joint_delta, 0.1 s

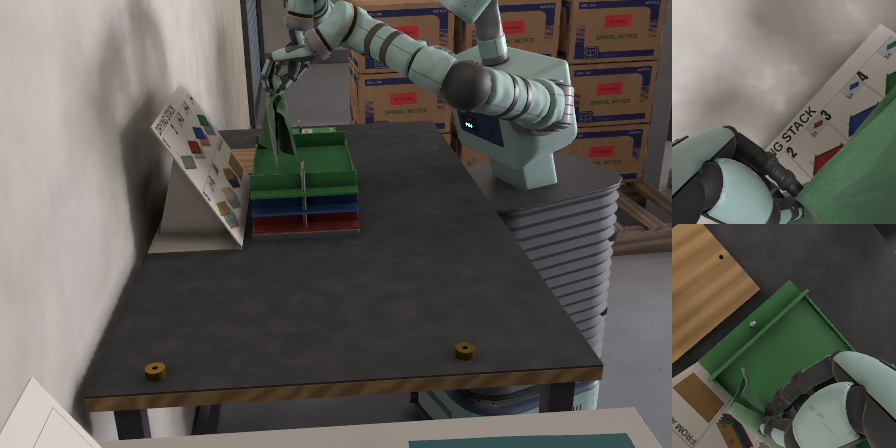R joints 125 48 -67 74 150 -140 -51, 600 -130 1112, 71 -26 -65, -61 22 -76, 0, tips 17 35 103, 19 48 105, 4 44 103. L joints 116 50 -63 87 88 -80 71, 661 31 1112, 32 -12 -94, -88 33 -34, 0, tips 9 -34 104, 18 -44 105, 1 -45 105. Torso joints 136. Base. Camera 1120 1454 1444, -35 -85 -39, -92 39 -3

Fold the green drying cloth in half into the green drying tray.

R486485514455472495466500t500527484i497480490m500494497 L497472501451485519470500t508469483i497521489m503510495 B500500500
